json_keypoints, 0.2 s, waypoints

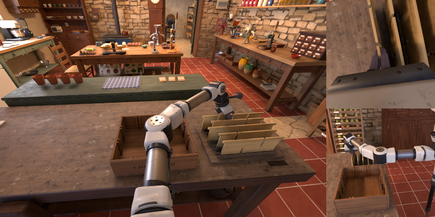R 794 -458 922, -2 -52 -86, -100 4 0, 6. Base. Camera 257 -12 1416, 80 -11 -59, -13 -99 0
{"arm": {"points": [796.6, -395.7, 1024.4, 806.8, -458.1, 921.6, 781.3, -457.0, 921.6]}, "base": [0.0, 0.0, 0.000]}

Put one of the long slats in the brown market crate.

{"arm": {"points": [796.6, -395.7, 1030.4, 804.0, -458.0, 927.6, 784.1, -457.1, 927.6]}, "base": [-0.1, 0.0, 0.000]}
